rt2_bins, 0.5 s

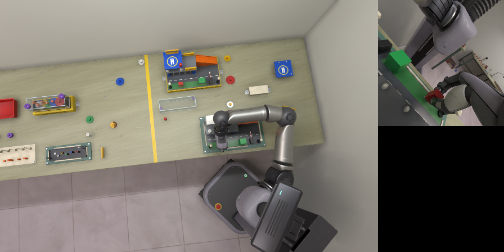R 364 -110 63, 0 0 -100, -77 64 0, 11, tips 13 27 104, 20 51 105, 5 51 105, -8 36 47. Base. Camera 402 83 1319, 11 -12 -99, -73 -68 0

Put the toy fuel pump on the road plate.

0 129 128 124 127 132 132 255 128 128 128 128 128 128 128 128 128 128 128 128 128 128 128
